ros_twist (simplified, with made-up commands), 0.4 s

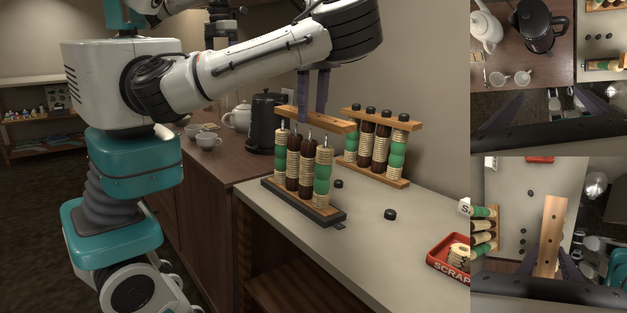R 438 -230 241, 0 0 -100, -100 8 0, 47. L 400 140 314, 0 0 -100, 0 -100 0, 128. Base. Camera -153 -771 443, 51 78 -37, 83 -56 -2

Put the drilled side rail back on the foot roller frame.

right_twist: {linear: {x: -0.052, y: 0.004, z: -0.020}, angular: {x: 0.00, y: 0.00, z: 0.00}}
right_gripper: {position: 0.037}
left_twist: {linear: {x: 0.000, y: 0.000, z: 0.000}, angular: {x: 0.00, y: 0.00, z: 0.00}}
left_gripper: {position: 0.128}
cmd_vel: {linear: {x: 0.000, y: 0.000}, angular: {z: 0.000}}
